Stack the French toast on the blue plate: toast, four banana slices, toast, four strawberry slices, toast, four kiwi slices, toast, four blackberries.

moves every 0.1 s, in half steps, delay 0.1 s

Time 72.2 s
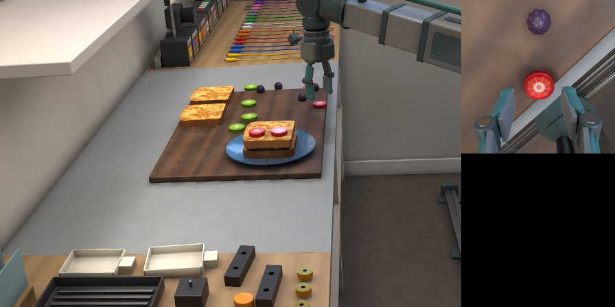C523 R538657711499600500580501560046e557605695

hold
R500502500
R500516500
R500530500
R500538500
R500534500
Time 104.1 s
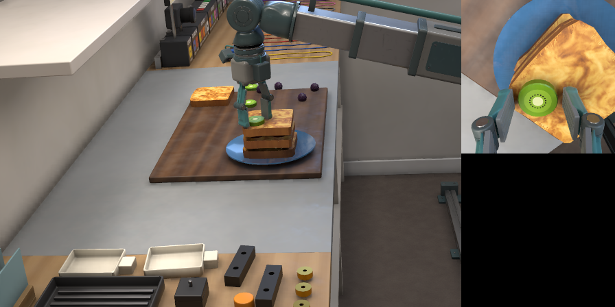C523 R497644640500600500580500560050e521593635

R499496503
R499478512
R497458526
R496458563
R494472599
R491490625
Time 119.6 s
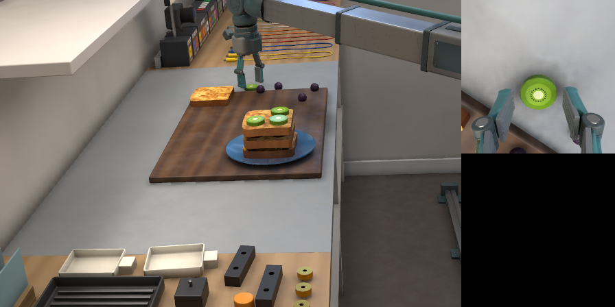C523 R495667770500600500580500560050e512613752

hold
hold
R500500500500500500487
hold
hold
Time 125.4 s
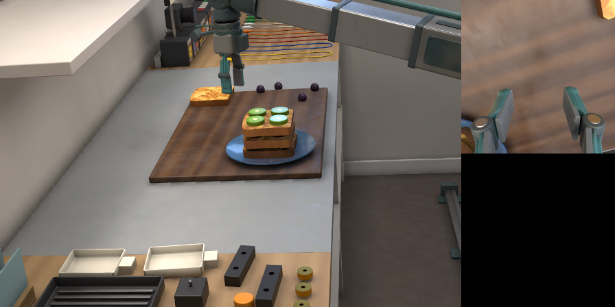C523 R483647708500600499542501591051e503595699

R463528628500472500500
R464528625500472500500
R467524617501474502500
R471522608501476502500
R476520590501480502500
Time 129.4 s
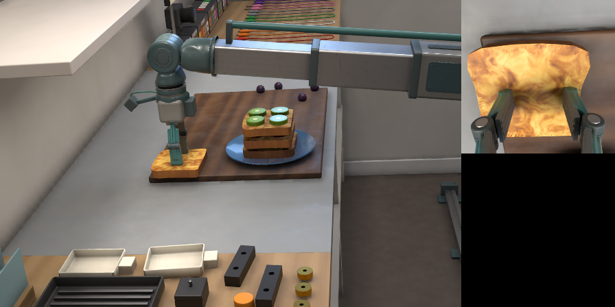C523 R454661633499600501514499599050e479607631

R496490470508500498500
R496478478516500496500
R496474479530500496500
R496476475538500495500
R496482470544500494500
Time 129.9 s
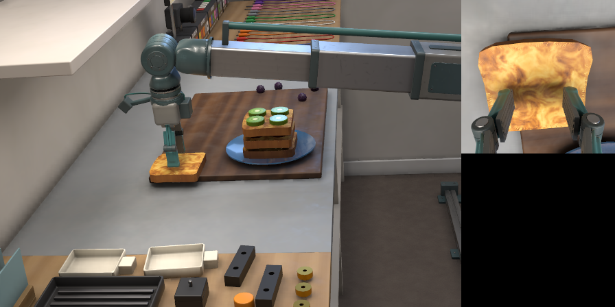C523 R453657628502599515514485598050e477604619

R495484467547500492500
R496486469548500494500
R495486467547500495500
R495492467547500495500
R494496465546500493500
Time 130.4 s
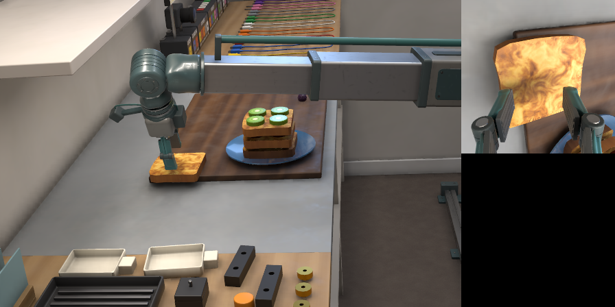C523 R452654621506588548512452587050e473607596

R496498464547500492500
R496498464546500493500
R496500464547500495500
R495504467547500495500
R496512473547500495500
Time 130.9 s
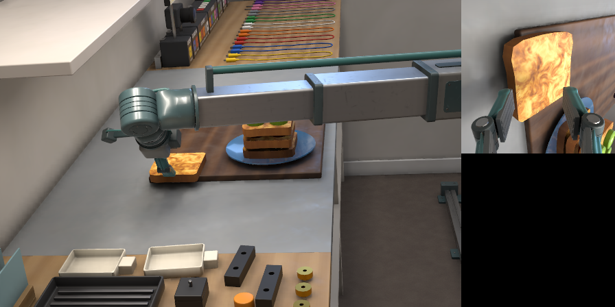C523 R451654614510566575509424565050e470618576

R496522479547500495500
R498528483546500493500
R498530487546500493500
R498532487546500493500
R499530489544500494500
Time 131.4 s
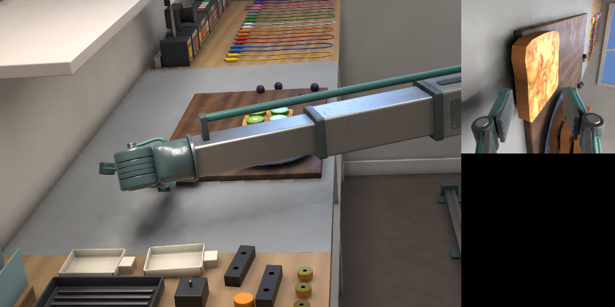C523 R450660610513532594504405532050e468638563

R498522492530500496500
hold
R499502498504500500500
R502500499
hold
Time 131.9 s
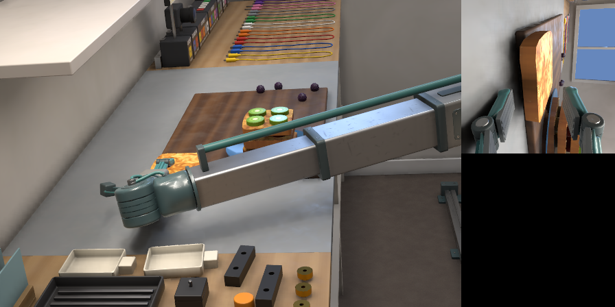C523 R450662609513523597503403522050e467647560

R502500504
R502500517
R504502531
R505502542
R507502546
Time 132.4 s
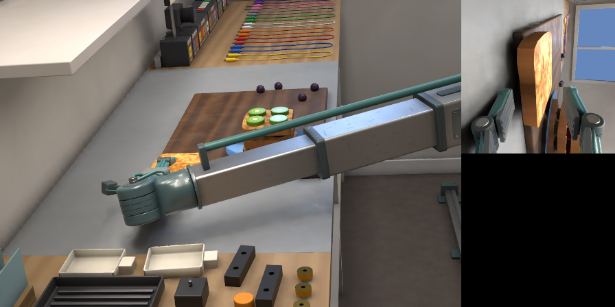C523 R451662613513523597503403522050e468647564

R507502541
R505500533
R504500521
hold
hold
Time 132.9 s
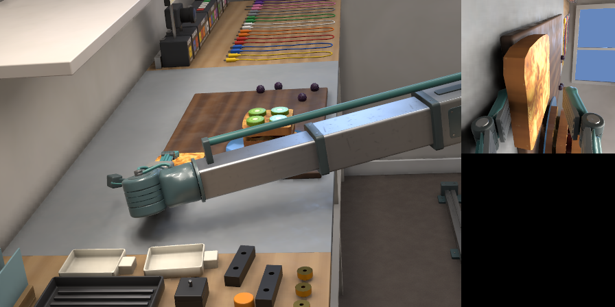C523 R452662620513523597503403523050e469647570

hold
R500500500500500500464
hold
hold
hold
hold
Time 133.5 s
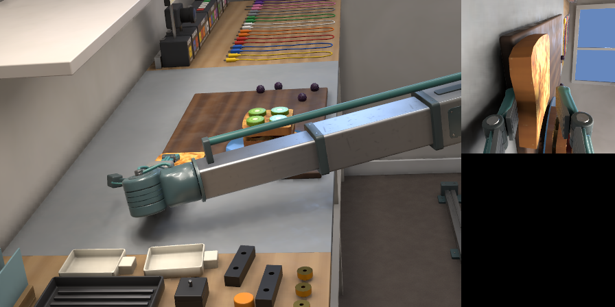C523 R452662620513523597503403523023e469647570

hold
R500496500
R500474500502500499500
R500444500
R500412500504500498500
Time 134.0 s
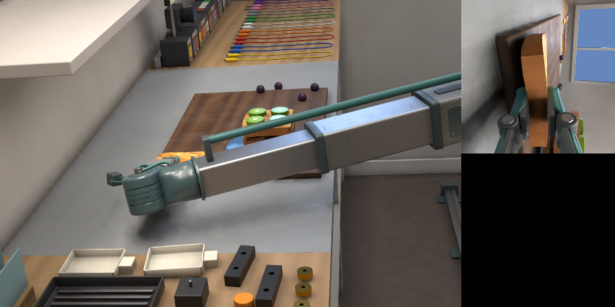C523 R452657620513522597503402522015e469644570

R499390498504500500500
R499380498504500500500
R500376500504500500500
R508376503506500499500
R519384506506500499500
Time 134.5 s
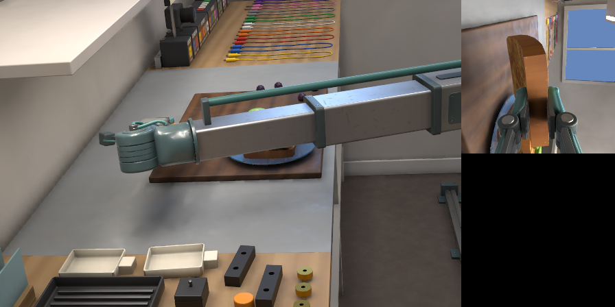C523 R452631620513519597503402519015e469623570

R549408518
R580438529
R603470540502498499500
R612486545
R614498544502496499500
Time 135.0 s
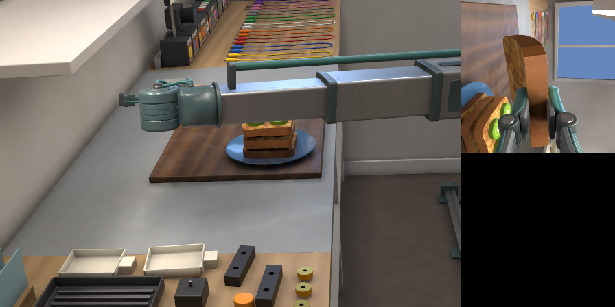C523 R468621626512518598502402518015e486613575

R615500543
R615500543
R615500543500498500500
R608504542500498500500
R598510538
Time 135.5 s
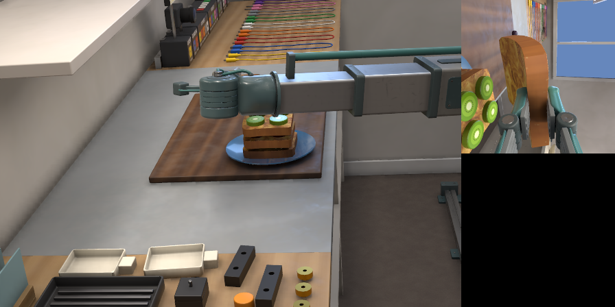C523 R493621635510518598502402518015e512613584

R572524529
R547538517
R522546500
R507548487
R498546479500498500500
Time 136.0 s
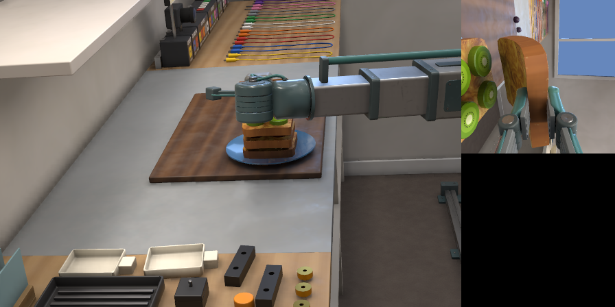C523 R503629638510517598502402517015e522620587

R497546477
R497542481
R500536487
R500524491
R500512496
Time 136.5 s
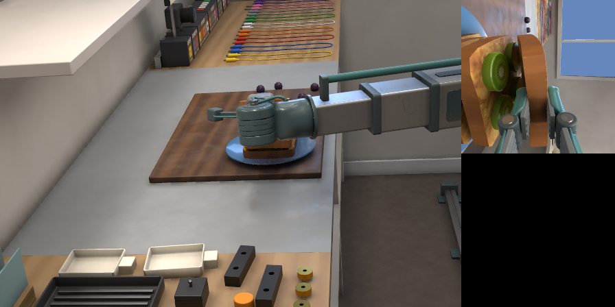C523 R503637635509517598501402517015e522627584

hold
hold
hold
R500500500500500500525
hold
hold
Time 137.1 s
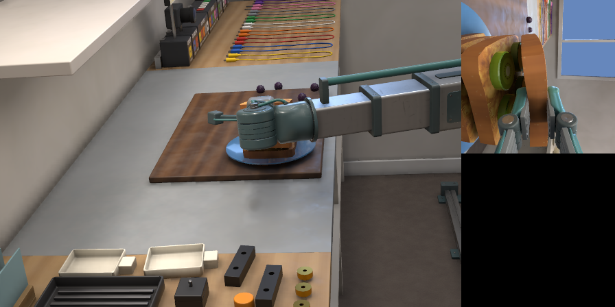C523 R503637634509517598501402517019e522627583

hold
hold
hold
R499500503494500501500
R500500504481500503500
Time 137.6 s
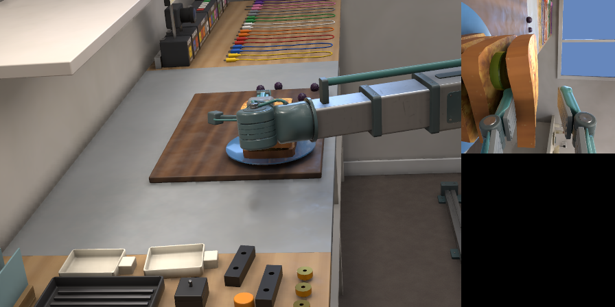C523 R503637634509518598502402518040e522627583

R502500508468500503500
R503498510462500504500
R501500511459500503500
R499500507460500504500
R499500503460500504500
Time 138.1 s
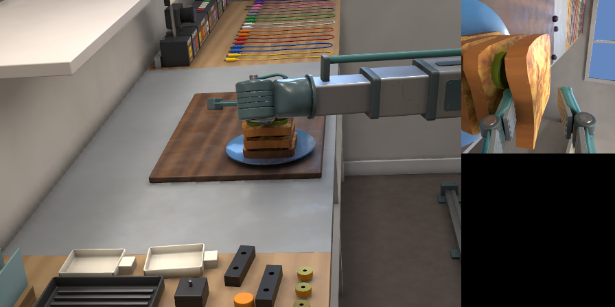C523 R503637636508544590504410543040e523615589

R500502500460500505500
R500502496462500504500
R498504487465500502500
R498504474472500503500
R497506463479500502500
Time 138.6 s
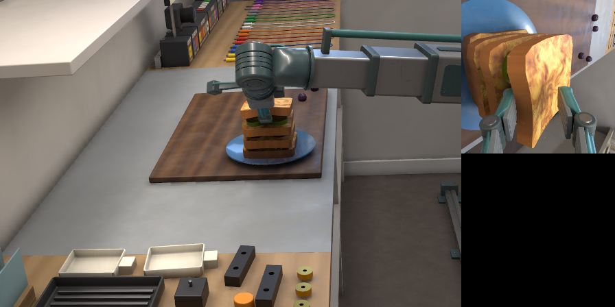C523 R503638634507566574506425566040e523605595

R497494463479500502500
R497476472472500503500
R499460489466502504500
R504454507462504505500
R512464537465510506500
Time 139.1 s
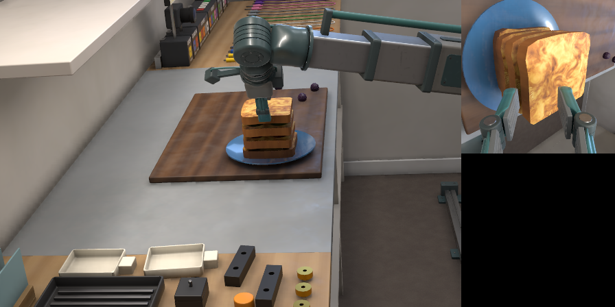C523 R503633630506581559508441580040e523593598

R522480574470518508500
R528494605478524509500
R533504620480526510500
R533508624483528511500
R535512623485528510500
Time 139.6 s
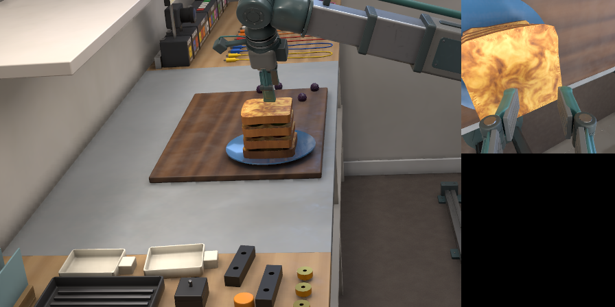C523 R508631650508591541526458587040e528587624

R532514623485528510500
R531518621484526508500
R531524621482526509500
R532532618482528509500
R531540616483528511500
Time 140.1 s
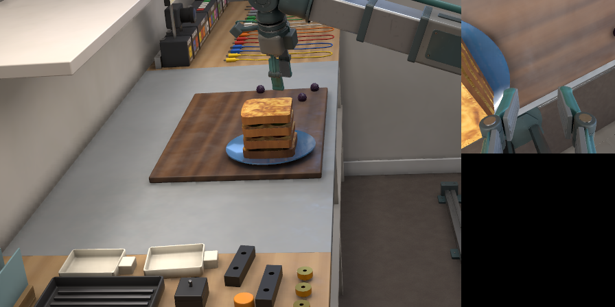C523 R515635677508596527546472584040e533588653

R530546614485528510500
R530550613485526510500
R530552613484526508500
R530550613482526509500
R530550613482526509500
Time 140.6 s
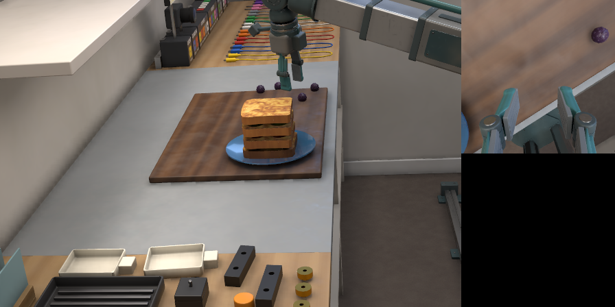C523 R522647704505599512565488575040e539596681

R529548606485526510500
R526544597487524509500
R522538585488522508500
R518532572489518505500
R513524552493512504500
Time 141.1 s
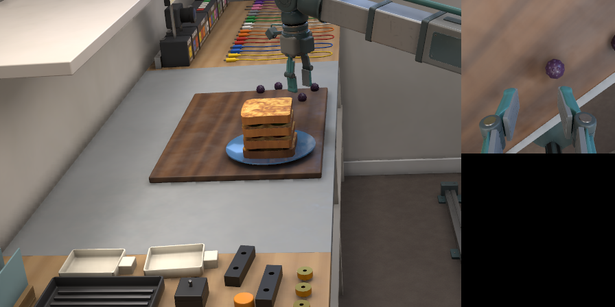C523 R527655722501600502577498564040e545603705

R508512530
hold
R501500502
hold
hold
R500516500
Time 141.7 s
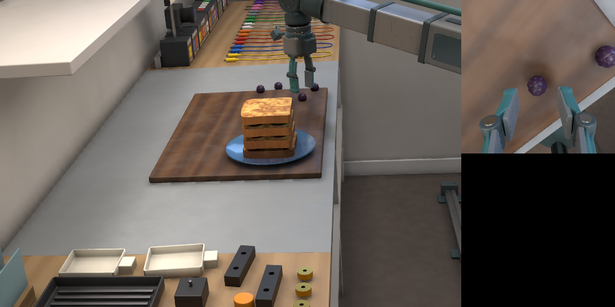C523 R528657726500600500578500562040e546604709

R498530501
R498538501
R498534501
R500522500
hold
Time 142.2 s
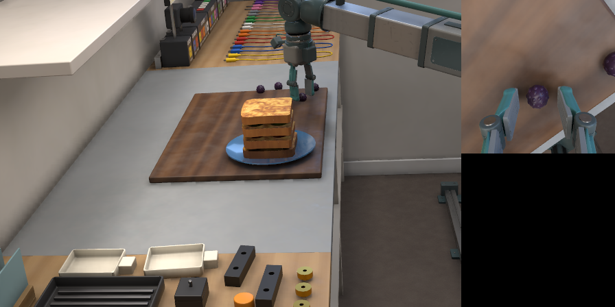C523 R528664726500600500578500562040e546610709

hold
hold
R500500500500500500479
hold
hold
hold
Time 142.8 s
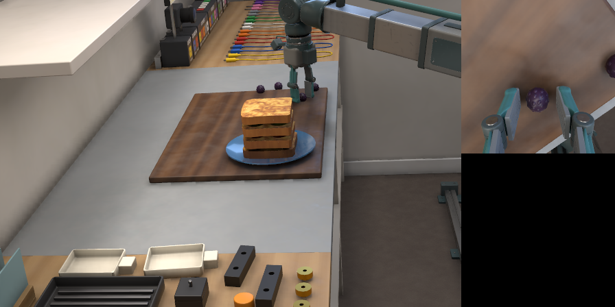C523 R528664726500600500578500562027e546610709

hold
R499500498500500500497
hold
hold
R500496500
R499474498
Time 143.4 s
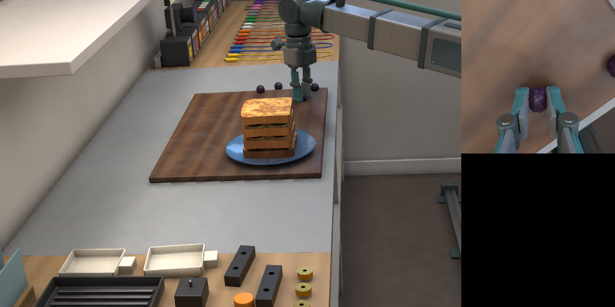C523 R528664726500600500578500562017e546610709

R496448488
R485428461
R476422429
R466428405
R464434393
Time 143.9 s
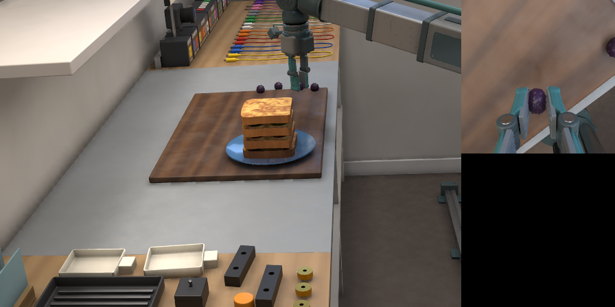C523 R525651718500600500578500562017e543598700

R462438389
R461442387
R461440386
R459442386
R461442386
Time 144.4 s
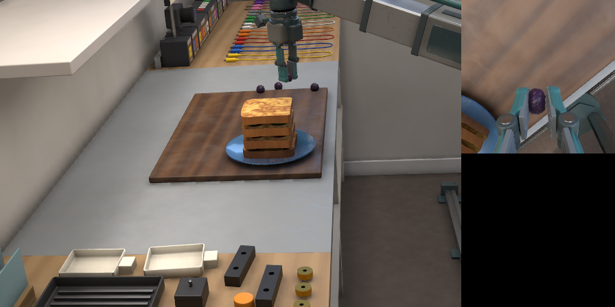C523 R517638694500600501578499562017e536587679

R461446386
R459456382
R457468378
R456480377
R458492376
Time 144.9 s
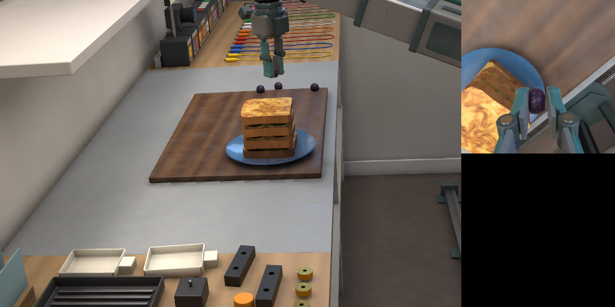C523 R508628668500600501578499562017e529579657

R458500380
R461508386
R467524407
R477538431
R487548462
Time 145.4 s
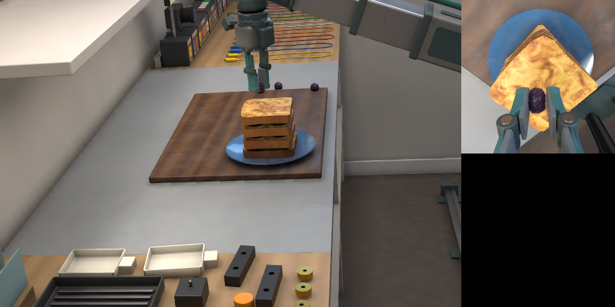C523 R499630644500600501578499562017e522582638

R494546483
R498532496
hold
hold
hold
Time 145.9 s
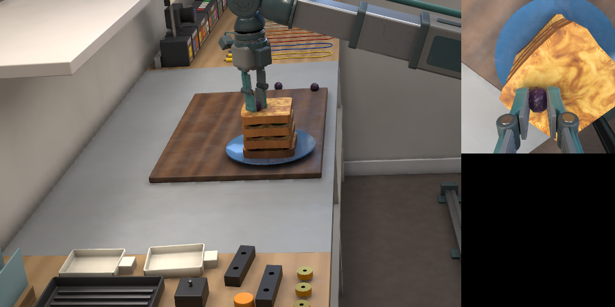C523 R498637641500600500578500562017e522587636

R500500500500500500523
hold
hold
hold
hold
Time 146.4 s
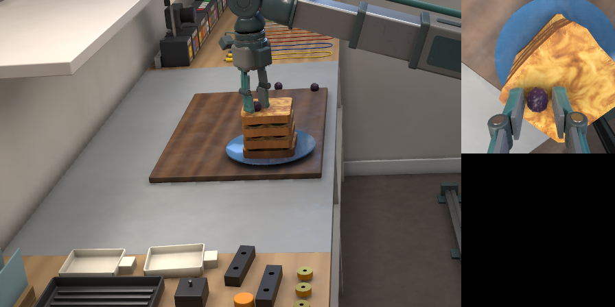C523 R498637641500600500578500562040e522587636

hold
R501494502
R501472506
R502450517
R502446553
R504460592
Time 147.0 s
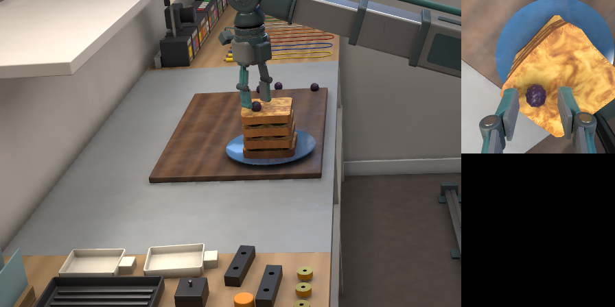C523 R498632643500600500578500562040e522582639

R504480623
R505496636
R506508638
R505518636
R507528635
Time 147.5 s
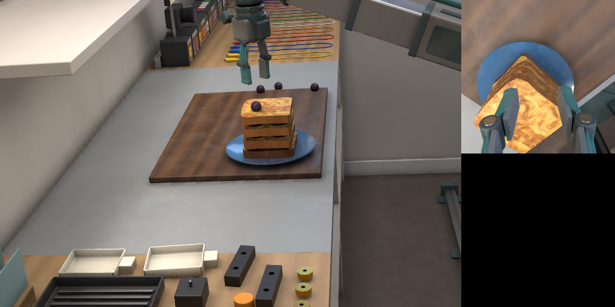C523 R499629669500600500578500562040e521580663

R506538633
R505546631
R505548630
R505550630
R505550630
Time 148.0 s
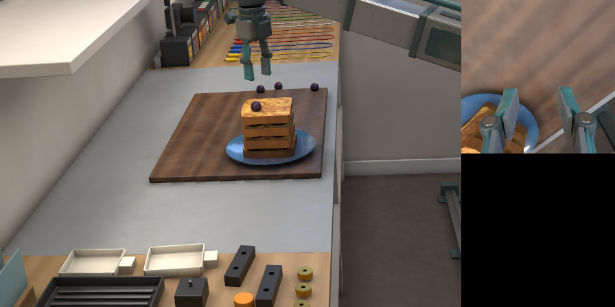C523 R501638698500600500578500562040e521588688

R505550630
R506550629
R506548629
R505548627
R505544621
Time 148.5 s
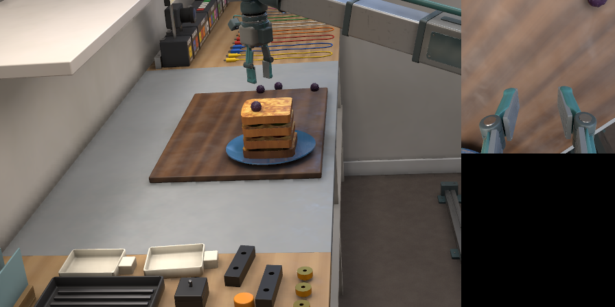C523 R502648726500600500578500562040e521597714

R504542610
R505536594
R504530574
R503518546
hold
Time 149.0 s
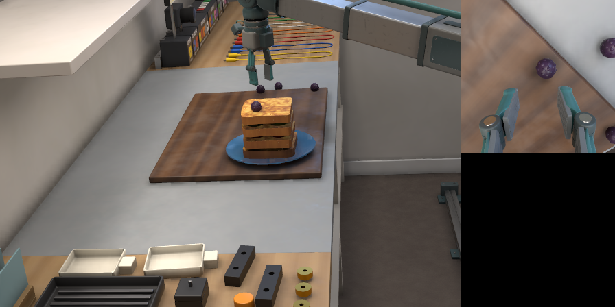C523 R503657748500600500578500562040e521603731

R501500506
hold
hold
R496514504
R491528509
R491538509
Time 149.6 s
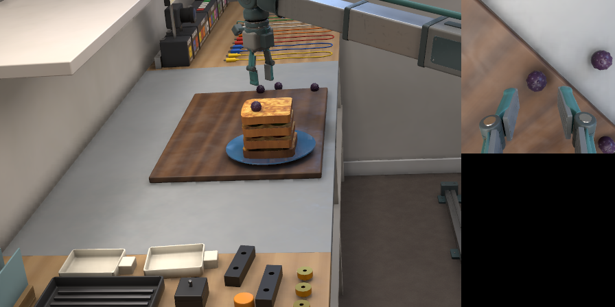C523 R502658749500600500578500562040e520605732

R494536505
R498524501
hold
hold
hold
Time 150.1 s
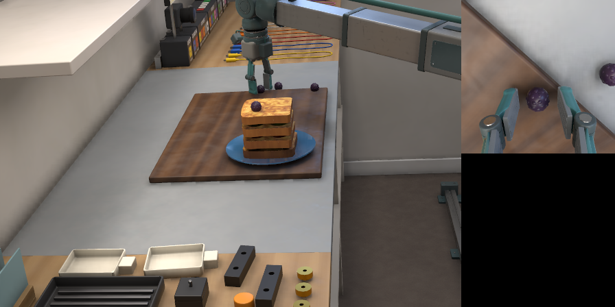C523 R501664750500600500578500562040e520609733

R500500500498500501479
hold
hold
hold
hold
R500500500500500500497
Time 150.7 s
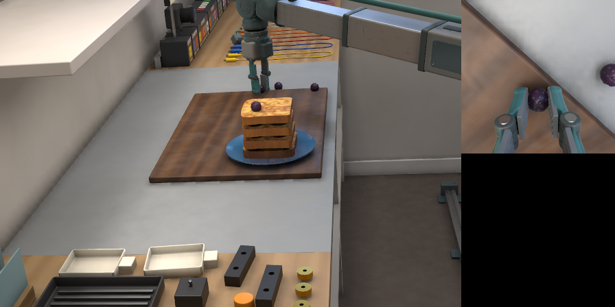C523 R501664750500600500578500562019e520609733

hold
hold
R500496500
R500476496
R501452488
R504434458
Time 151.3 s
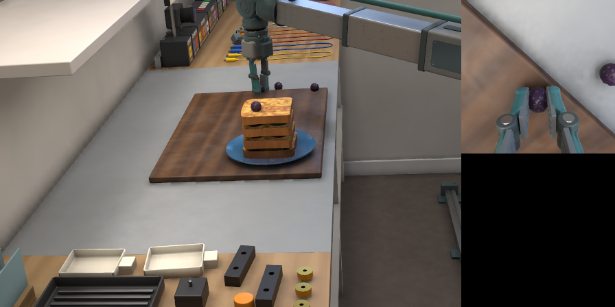C523 R501662750500600500578501562017e520606733

R505432426
R506440396
R507448385
R506454378
R508454377
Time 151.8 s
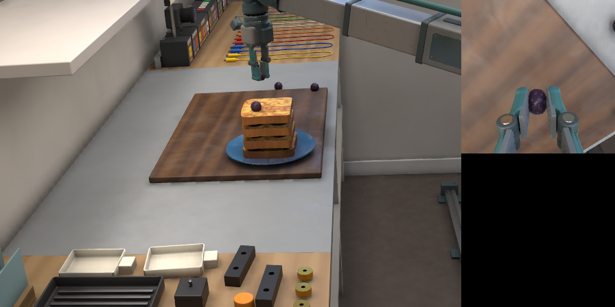C523 R503647729500600500578500562017e522595714

R508456377
R508456377
R508456377
R508456377
R508456377
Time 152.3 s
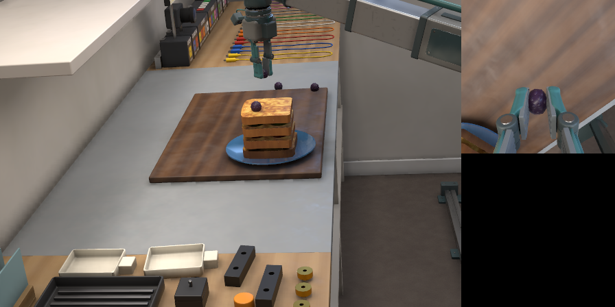C523 R504639705500600500578500562017e525587690

R506456378
R508458377
R508462377
R509470375
R508478373
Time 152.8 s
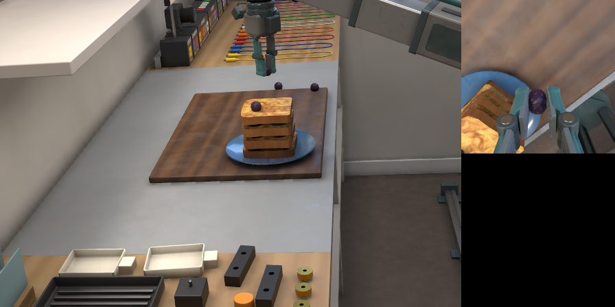C523 R506629678500600500578500562017e528580666

R507488371
R507496371
R507502376
R508508386
R506524410
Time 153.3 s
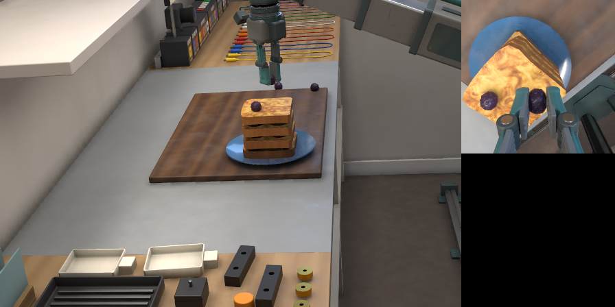C523 R508628648500600500578500562017e530580642

R504538436
R502548463
R501544484
R502530495
R500514500
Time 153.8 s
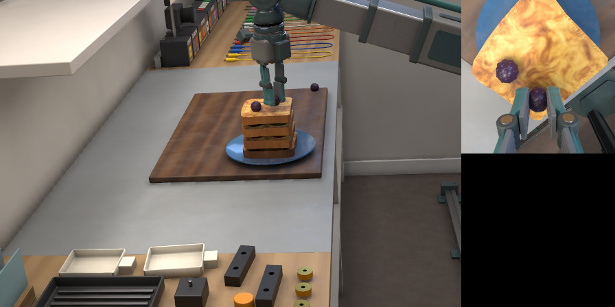C523 R508636640500600500578500562017e532587635

hold
hold
hold
R500500500500500500523
hold
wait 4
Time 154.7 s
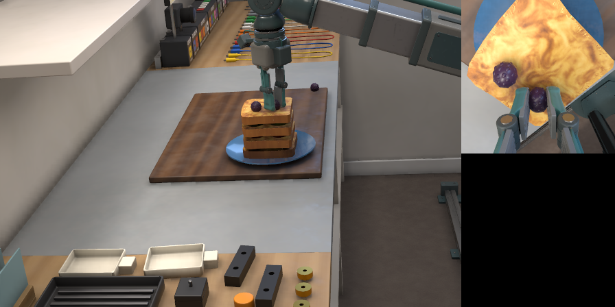C523 R508637640500600500578500562018e532588635

hold
hold
hold
hold
R501486502
R502460508
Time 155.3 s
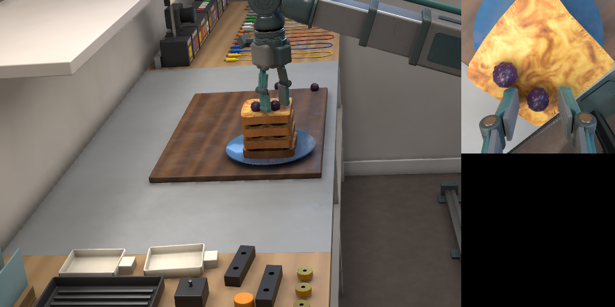C523 R508636640500600500578500562040e532587635

R510446533
R520452571
R530472606
R537488627
R538502633
